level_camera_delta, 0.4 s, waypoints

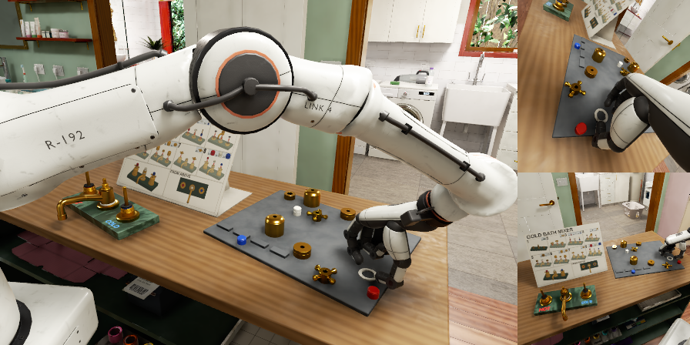R 240 449 586, -10 99 -2, -43 -2 90, 24, tips 24 35 155, 24 99 157, 9 62 106, -14 57 94, -30 56 85. Base. Camera 464, 1 36 93, 100 -2 0

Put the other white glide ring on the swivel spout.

R500511501t500500500i500500500m500501500r500500500l500500500 B500500500
